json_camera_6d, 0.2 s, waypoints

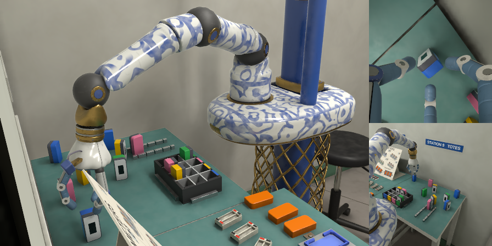R -215 177 795, -9 97 24, -74 -22 64, 48, tips 0 -32 147, 28 16 146, -28 16 147. Base. Camera 553, -4 -92 -38
{"arm": {"position": [-0.215, 0.177, 0.795], "rotation": [-0.672, 0.116, -0.732, -0.735, -0.224, 0.639], "gripper": 0.048, "thumb": [0.000, -0.032, 0.147], "index": [0.028, 0.016, 0.146], "middle": [-0.028, 0.016, 0.147]}, "base": [0.000, 0.000, 0.000]}

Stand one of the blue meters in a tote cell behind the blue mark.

{"arm": {"position": [-0.216, 0.179, 0.795], "rotation": [-0.574, 0.135, -0.807, -0.815, -0.188, 0.548], "gripper": 0.047, "thumb": [0.000, -0.032, 0.147], "index": [0.028, 0.016, 0.147], "middle": [-0.028, 0.016, 0.147]}, "base": [0.000, 0.000, 0.000]}
